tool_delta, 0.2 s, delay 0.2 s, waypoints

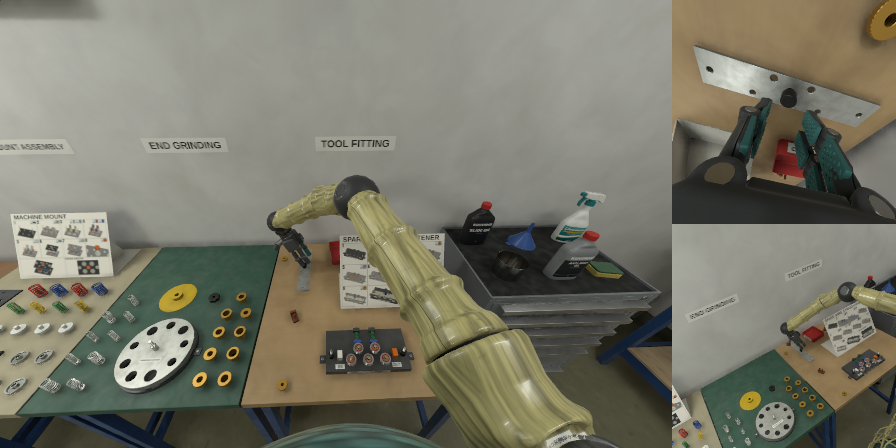R -148 745 768, 42 91 0, -3 1 100, 42. Base. Head -17 36. Camera 1697, 0 58 81, 100 0 0

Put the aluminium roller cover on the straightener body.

R501500503499499499500 B500500500 E501500
